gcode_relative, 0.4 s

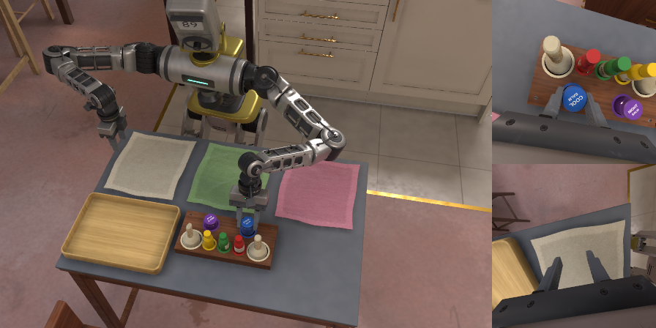R 331 -219 116, 0 0 -100, -99 -11 0, 46. L 480 296 69, 37 5 -93, 12 -99 0, 39. Base. Camera 1197 574 1300, -59 -23 -77, -32 95 -3

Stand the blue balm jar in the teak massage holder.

T2 G91 G1 X0.6 Y0.8 Z-2.1 A0.1 B0.1 C-0.5 S36.2
